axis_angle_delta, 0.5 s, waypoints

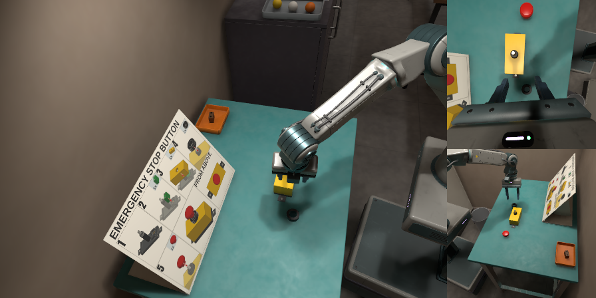R 499 313 130, 9 -25 -96, -95 -31 -1, 56. Base. Camera 349 817 893, 38 -52 -77, -87 -48 -11

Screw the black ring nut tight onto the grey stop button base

position: -1.1 2.3 0.0; rotation: 0.09 0.10 0.99 51.5
base: 0.0 0.0 0.0
